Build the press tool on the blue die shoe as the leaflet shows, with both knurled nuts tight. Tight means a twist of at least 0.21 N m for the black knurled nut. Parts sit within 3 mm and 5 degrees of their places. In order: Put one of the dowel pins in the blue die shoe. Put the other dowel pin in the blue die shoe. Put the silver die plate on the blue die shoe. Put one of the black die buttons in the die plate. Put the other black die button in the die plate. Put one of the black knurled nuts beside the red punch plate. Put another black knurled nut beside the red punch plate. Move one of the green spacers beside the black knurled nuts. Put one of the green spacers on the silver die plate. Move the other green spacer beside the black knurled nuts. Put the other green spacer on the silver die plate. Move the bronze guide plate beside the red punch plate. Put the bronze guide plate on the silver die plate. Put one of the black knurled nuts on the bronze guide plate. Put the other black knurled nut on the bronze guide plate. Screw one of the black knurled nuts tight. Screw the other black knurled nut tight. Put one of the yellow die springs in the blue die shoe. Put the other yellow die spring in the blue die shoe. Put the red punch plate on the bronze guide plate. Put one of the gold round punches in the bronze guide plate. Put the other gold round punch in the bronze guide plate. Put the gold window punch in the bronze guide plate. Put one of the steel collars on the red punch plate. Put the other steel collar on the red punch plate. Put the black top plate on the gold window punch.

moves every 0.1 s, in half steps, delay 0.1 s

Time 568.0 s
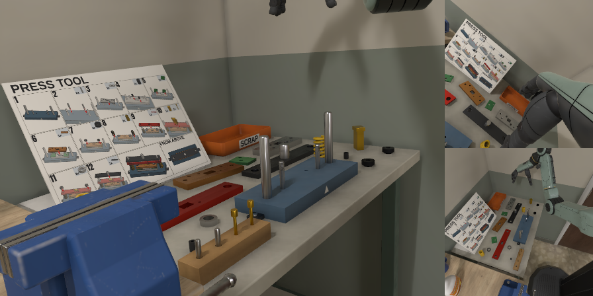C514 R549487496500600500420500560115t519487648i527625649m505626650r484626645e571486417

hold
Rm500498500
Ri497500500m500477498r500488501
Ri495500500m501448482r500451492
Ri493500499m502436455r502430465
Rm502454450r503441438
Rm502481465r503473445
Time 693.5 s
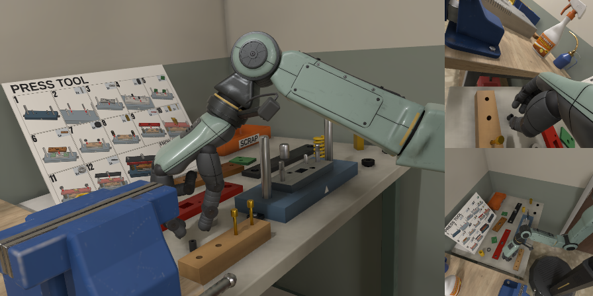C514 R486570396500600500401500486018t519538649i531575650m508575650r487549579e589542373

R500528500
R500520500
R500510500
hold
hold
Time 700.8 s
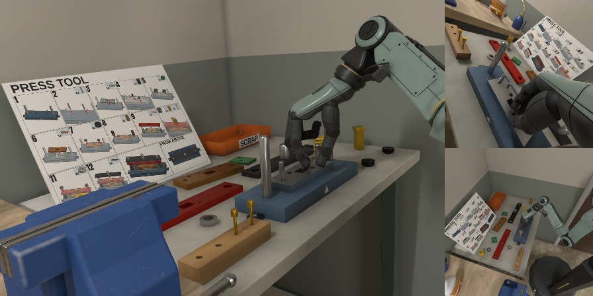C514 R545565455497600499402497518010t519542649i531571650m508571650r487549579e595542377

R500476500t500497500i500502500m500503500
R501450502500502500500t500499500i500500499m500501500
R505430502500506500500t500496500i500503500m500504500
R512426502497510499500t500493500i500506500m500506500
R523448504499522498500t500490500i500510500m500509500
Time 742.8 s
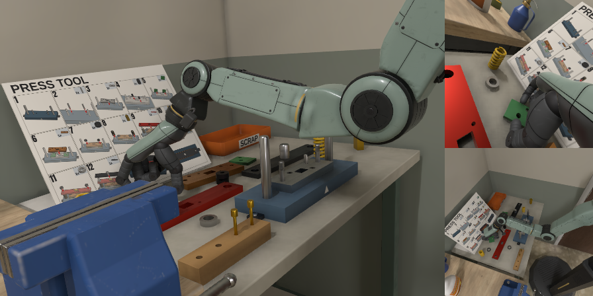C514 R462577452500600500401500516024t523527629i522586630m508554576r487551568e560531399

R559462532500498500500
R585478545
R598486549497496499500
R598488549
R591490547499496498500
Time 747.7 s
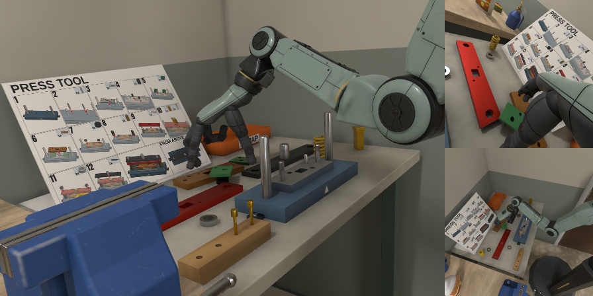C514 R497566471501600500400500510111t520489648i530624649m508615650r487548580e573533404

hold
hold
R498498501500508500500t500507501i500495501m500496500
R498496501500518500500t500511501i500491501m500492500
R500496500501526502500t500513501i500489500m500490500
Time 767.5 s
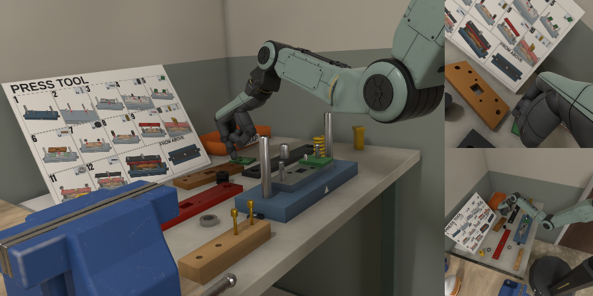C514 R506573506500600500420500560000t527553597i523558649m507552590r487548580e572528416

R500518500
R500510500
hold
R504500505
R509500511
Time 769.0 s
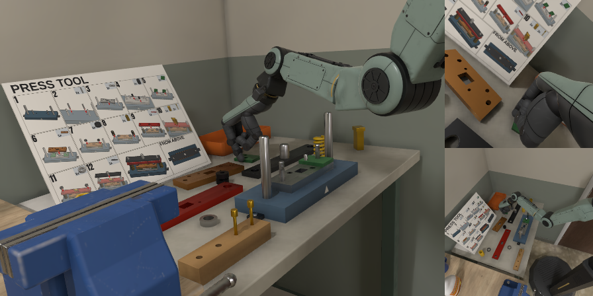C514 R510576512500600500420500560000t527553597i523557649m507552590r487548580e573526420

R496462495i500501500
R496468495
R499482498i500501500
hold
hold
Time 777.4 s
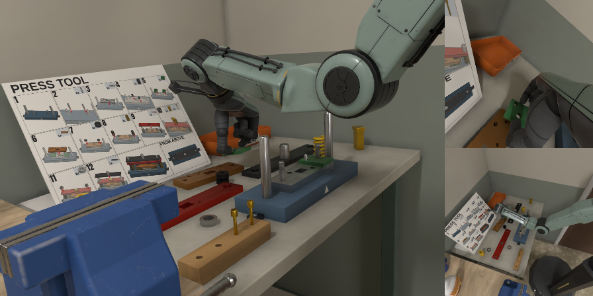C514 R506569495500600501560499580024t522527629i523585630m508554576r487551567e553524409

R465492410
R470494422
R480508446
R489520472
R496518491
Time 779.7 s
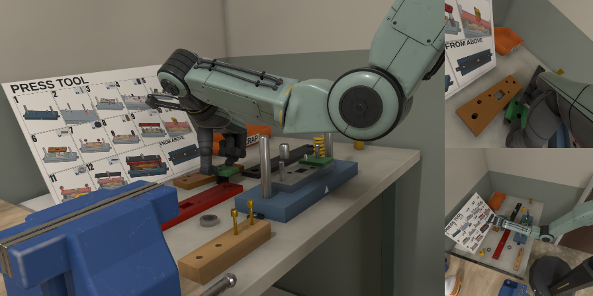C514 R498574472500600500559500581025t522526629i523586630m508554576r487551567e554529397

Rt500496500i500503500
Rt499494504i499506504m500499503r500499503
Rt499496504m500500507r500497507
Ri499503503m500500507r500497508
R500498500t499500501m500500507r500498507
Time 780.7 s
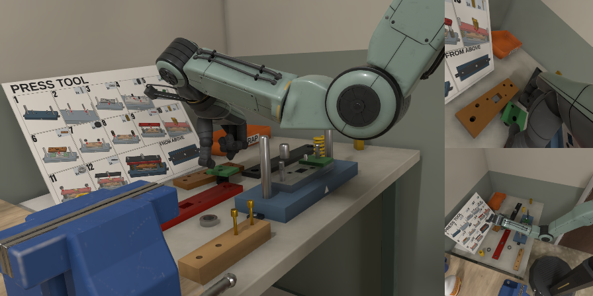C514 R498568472500600500559500581033t521520633i521593634m508552589r487548579e553528398

R500496500
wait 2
Rt500499500i500501501
Rt501495506i500507508m499501510
Rt502484514i503519515m498513537
Rt500475514i507526513m499547556
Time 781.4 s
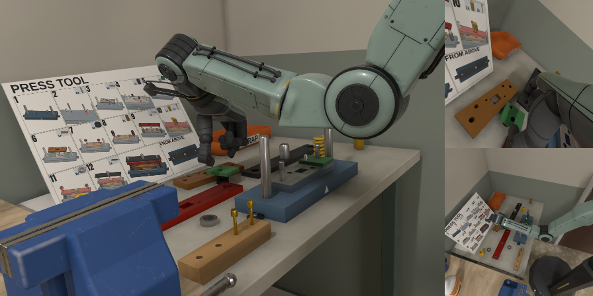C514 R498567472500600500559500581039t521517637i521598640m507552596r487548579e553528398

Rt497476507i506520506m501563545
R500498500t501484501i506507501m502553520
Rt499493499i504504499m502531503
Rt499496499m501514500
Rm500507500
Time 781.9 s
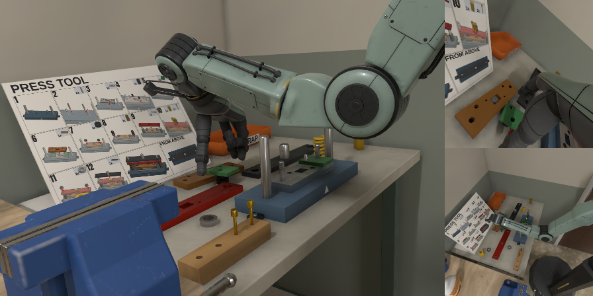C514 R498567472500600500559500581115t521489648i530624650m508622650r487548579e553528398

hold
R500500500500496500500t500508501i500497501m500496500
R500498500500486500500t500511501i500493501m500492500
R500496500500478500500t500513501i500490501m500490500
R502494499500470500500t500511500i500490499m500490500
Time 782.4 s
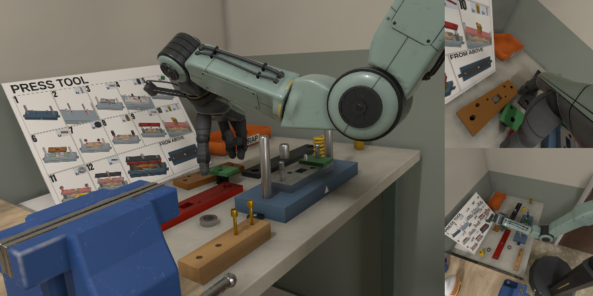C514 R497567472501600500553500585104t520496649i531619651m508619650r487548579e554529397

R500494500500464500500t500511500i500491499m500490500
R500496500500462500500t500507500i500491500m500489500
R500494500501464502500t500507500i500490500m500489500
R502494499501464502500t500506500i500494500m500495500
R501494497500464500500i500496500m500495500
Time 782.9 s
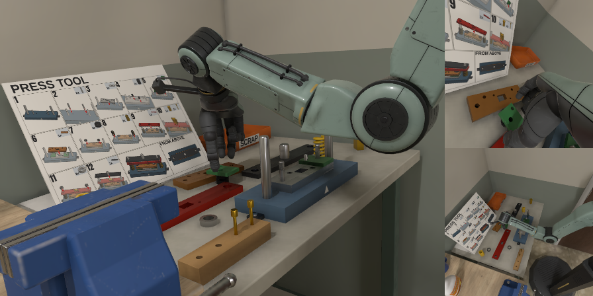C514 R497565472500600500522500598074t520510649i531603650m508603650r487548579e561533394

R499494498500462500500t500501500i500499500m500499500
R500494500500462500500t500506500i500496500m500495500r500501499
R500494500500464500500t499500500i500498500m500499500r500500501
R500494500500464500500r500500501
R502494499499464503500
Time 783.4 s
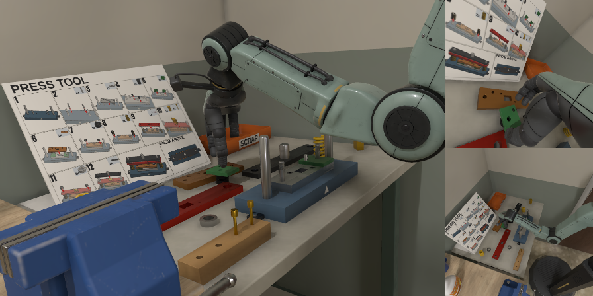C514 R497563471501600500482500598066t519514649i531599650m508599650r487548580e569536391

R500494500499464503500t500499500
R500494500500462500500
R500494500500462500500
R500494500500464500500
R502496499500464500500
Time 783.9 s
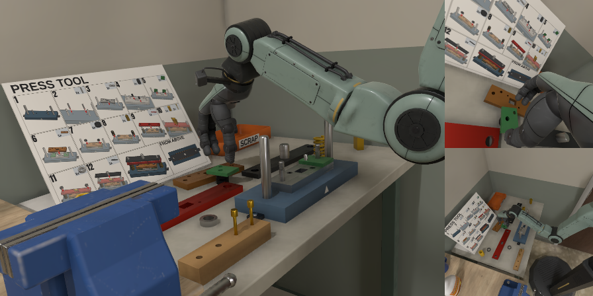C514 R497562471501600500452500587067t519513649i531599650m508599650r487548580e573537392

R500494500498464501500
R500494500499464503500
R500494500501466502500
R500496500500472500500
R501496502498480501500
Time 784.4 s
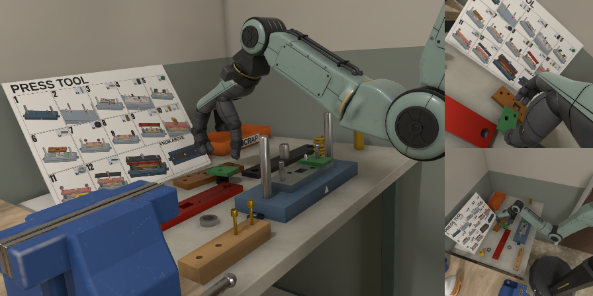C514 R497560471500600501424500565067t519513649i531599650m508600650r487548580e575537395

R500498500498486501500
hold
hold
R503520501500500500500
R503540503
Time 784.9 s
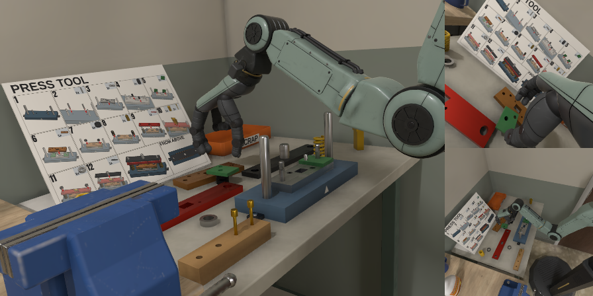C514 R497561471500600500420500560067t519513649i531599650m508600650r487548580e575536396

R503544503500498500500
R501538502
R500528500
R499520498
R500510500
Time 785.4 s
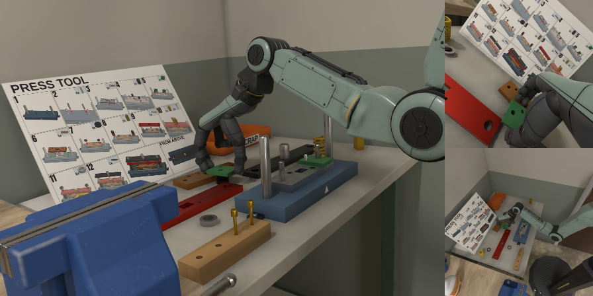C514 R498570472500600500419500559067t519513649i531599650m508600650r487548580e577537394

hold
hold
Rt500502500i500498500m500498500
Rt500505500i500495500m500495500
Rm500495500
Rt500504500i500495500m500495500
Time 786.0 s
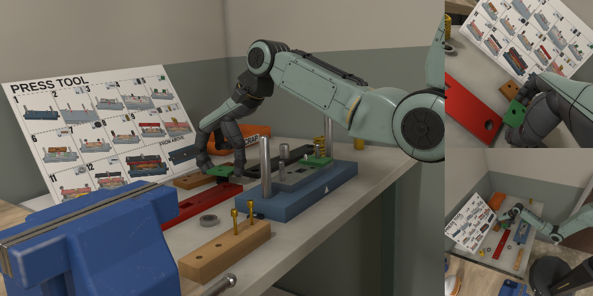C514 R498571472500600500419500559061t519516649i531596650m508596650r487548580e577537394

Rt500504500i500495500m500495500
Rt500504500i500495500m500495500
Rt500501500i500499500m500499500
Rt501509499i500497500m500497499r500500498
Rt501518497i499493499m500493498r500500496
Rt502524496i499489498m500489497
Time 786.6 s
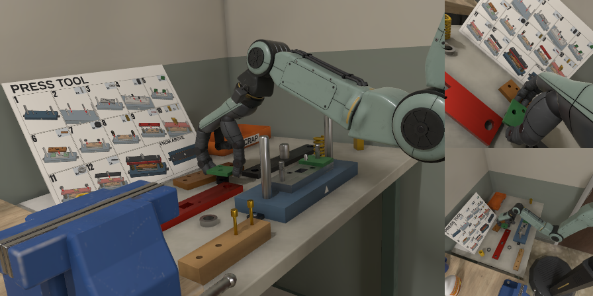C514 R498571472500600500419500559053t520519649i531592650m508592650r487548578e577537394

Rt501522496r500500496
Rt502523496i499487498m499487497r500500497
R500492500r500500497
R500486500t502524496r500501497
R500480500r500501497
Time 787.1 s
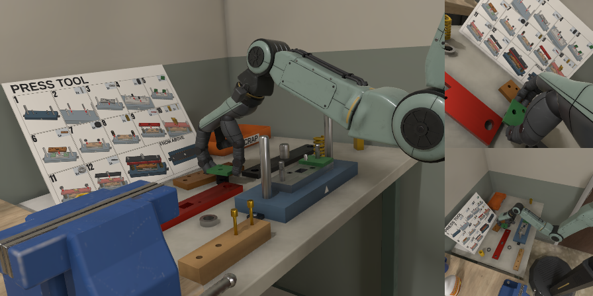C514 R498570472500600500419500559052t520520649i530591650m508591650r487549573e577537394

R500476500
R503462497m500489497r500501497
R510450487
R531456466500504500500
R554472441r500501498
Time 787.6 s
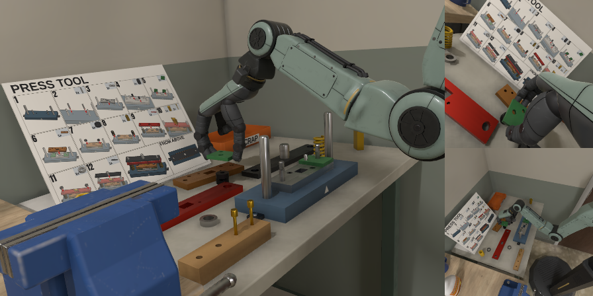C514 R499561470500600501419500559052t520520649i530591650m508591650r487550569e576537394

R567480427499504498500
R569478426499506498500
R567480427497506499500
R564482429497504499500
R560484434497504499500
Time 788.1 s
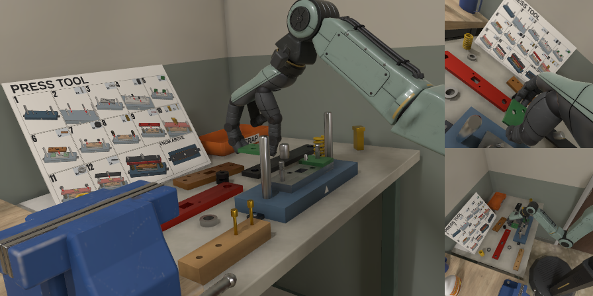C514 R519554449500600501423499563052t520520649i530591650m508591650r487551567e591542376

R553488444
R534502462499502498500
R518516480499502498500
R508516493
R504508498
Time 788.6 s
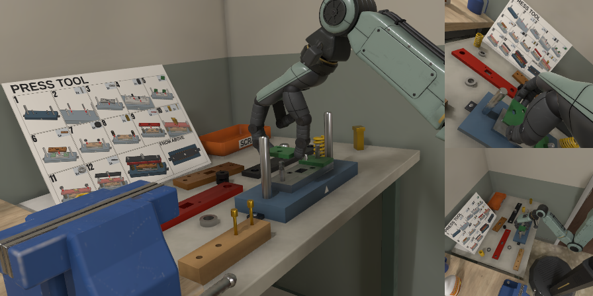C514 R527555440500600500424500565052t520520649i530591650m508591650r487551567e599542366

R502502499
hold
hold
hold
R500500500498498501500
R501500502495498504500t501524495r500501500
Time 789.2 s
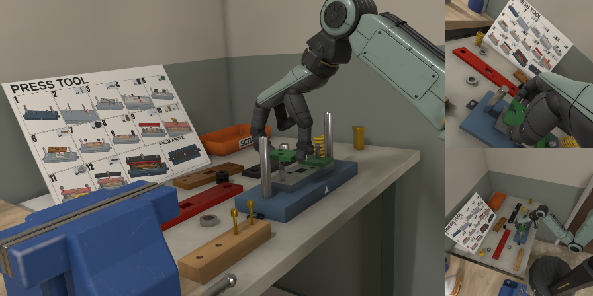C514 R528556440500600500424500565052t520520649i530591650m508591650r487551567e599542366

R501500502496498506500
R503500501496496506500
R503500501496496506500
R501500502496498506500
R500502500496498506500
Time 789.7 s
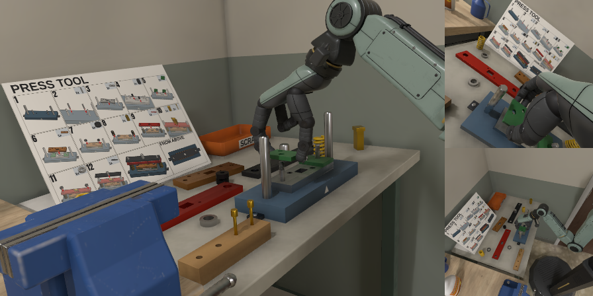C514 R528556440495600496422499563052t519520649i530591650m508591650r487552567e599542365

R501502502495498504500
hold
hold
hold
R499498498502500499500
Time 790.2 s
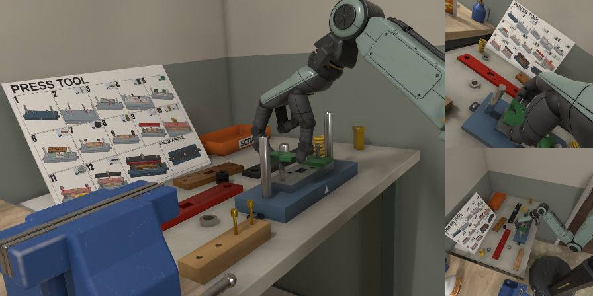C514 R528557440493599493421499562052t519520649i530591650m508591650r487552567e599542366

R499498498505502496500
R499498498504502494500
R499498498504502494500
R500498500505502496500
R499498498505502496500
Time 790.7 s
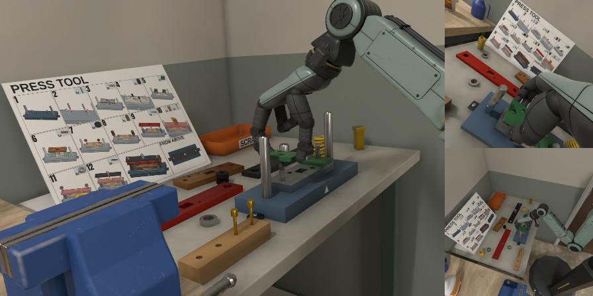C514 R528556440496600496422499563052t519520649i530591650m508591650r487552567e599542366

R499500498505502496500
R499500498503502497500
R500500500501502497500
hold
R500498500
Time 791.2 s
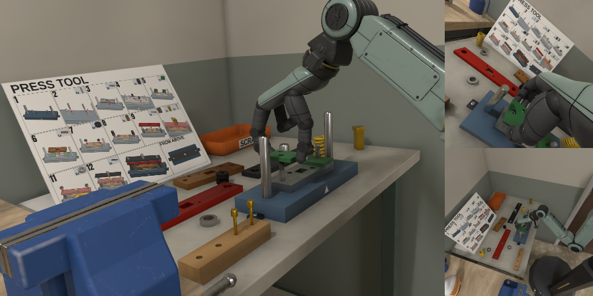C514 R528557440500600500423500564052t519520649i530591650m508591650r487552567e599542365

hold
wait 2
R500504500
R500508500499500498500
R500510500
R500508500
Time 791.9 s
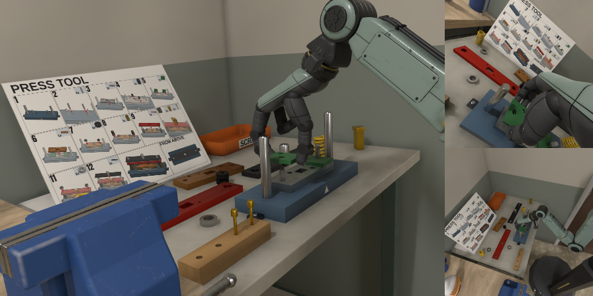C514 R528558440501600499424501564052t519520649i530591650m508591650r487552567e600542365

hold
hold
R500500500
hold
R500502500
R500510500
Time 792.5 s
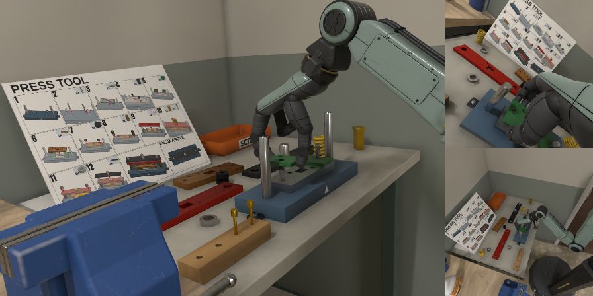C514 R528559440501600499424501564052t519520649i530591650m508591650r487552567e600542365

R502520499
R502526499502502499500
R500528500
R499524498
R500516500
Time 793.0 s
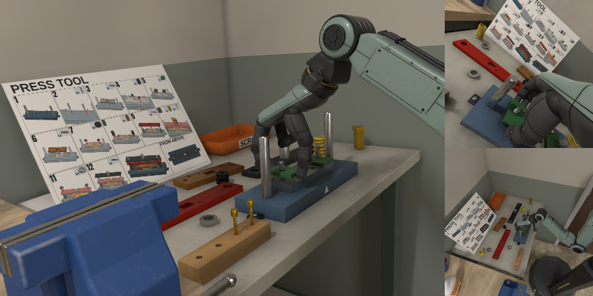C514 R528565440501600500424501565052t519520648i530591650m508591650r487552567e602542362

R500508500
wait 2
R500500500t501518497i499491499m500491498
Rt500506500i500497500m500497500
Rt500499500i500501500m500501500
hold
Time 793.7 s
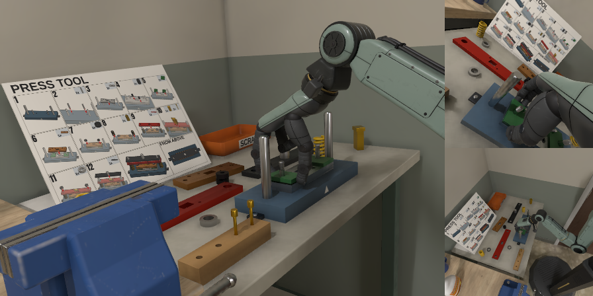C514 R528567440501600500424501565053t519519649i530592650m508592650r487552567e602542361

Ri500501500
Rt500500499i500501500m500501500
Rt500498500i500503500m500503500
Rt500494500i500506500m500507500r500498503
Rt500495501i500505500m500505500r500497507
Rt500498500r500497508
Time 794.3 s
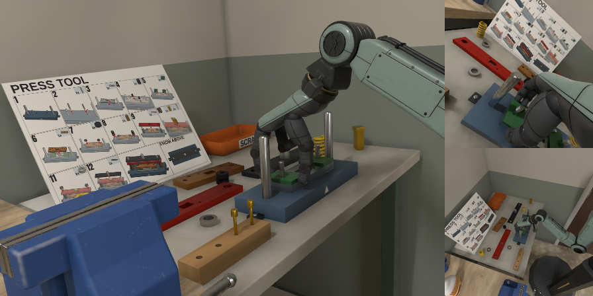C514 R528567440501600500424501565064t519514648i531597650m508598650r487551569e602542361

R502496499r500499507
R500476500r500500505
R498452501t501502500i500498500m500498500r500500504
R488436507t501504500r500500502
R473434518500502500500t500502500i500499500m500499500r500500501
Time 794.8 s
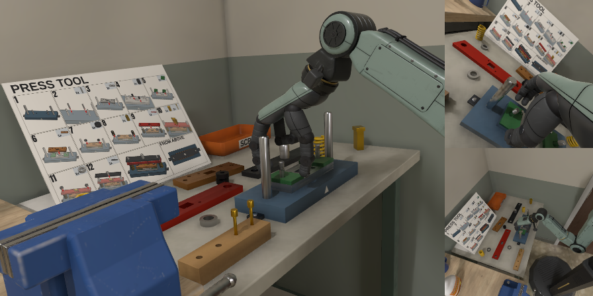C514 R528561440501600500424500565066t519513648i531598650m508598650r487549578e601542363

R446464537500506500500
R422500553498508501500
R415516561498508501500
R413518562500508500500
R412518560503508501500
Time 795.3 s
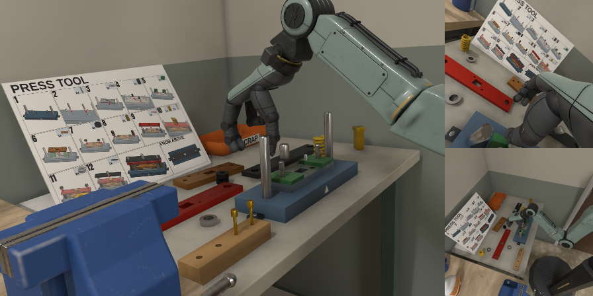C514 R512555451501600499428501569062t519516648i531597650m508597650r487549579e587541380

R414516559503508501500
R414518559503508501500
R414518559503508503500
R421518556502508504500
R433516547501506502500
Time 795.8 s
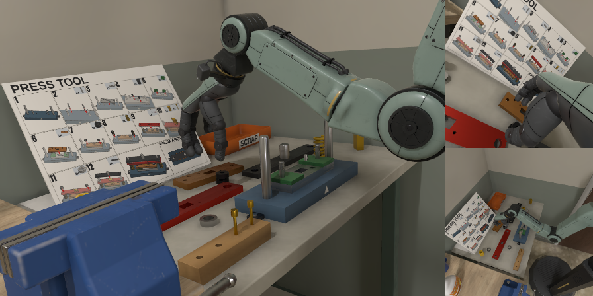C514 R488560467502600500433501574062t519516648i531597650m508597650r487549579e569535394

R456522531503504501500
R478528515
R492522506
hold
hold
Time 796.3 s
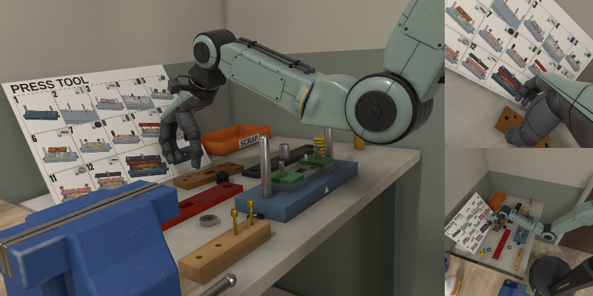C514 R477565474501600500436501577062t519516648i531597650m508597650r487549579e561531400

R500502500
hold
hold
R502520499501500502500
R502540499
